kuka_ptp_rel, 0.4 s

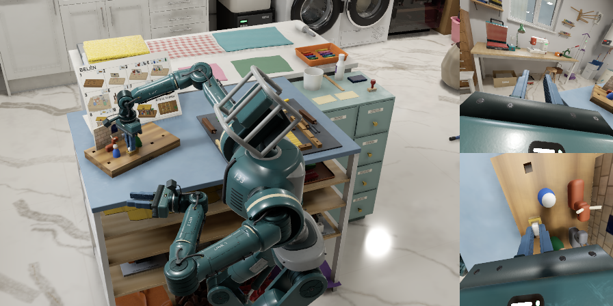R joints -34 126 18 84 -58 74 -29, 463 -465 74, 0 -1 -100, 56 -83 1, 13. L joints 83 28 -92 137 -8 -94 -92, 455 13 178, 97 -26 0, -26 -97 -1, 30. Torso joints 313. Base. Camera 374 1362 1225, -14 -82 -55, -99 17 0

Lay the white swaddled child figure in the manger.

R: PTP_REL {A1 -0.56, A2 -0.15, A3 0.24, A4 -0.54, A5 0.57, A6 0.18, A7 -0.57}
R: GRIP(0.1)
